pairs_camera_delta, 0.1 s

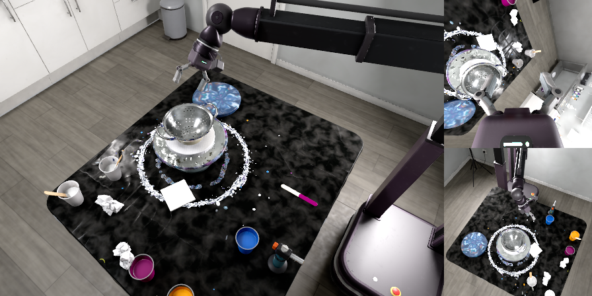R -96 -171 822, -47 81 36, -75 -14 -65, 70. Camera 1058, 0 -62 -79

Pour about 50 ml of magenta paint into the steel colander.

position x=-30 y=+39 z=-41 rotation rx=-9.5 ry=+8.4 rz=+4.2
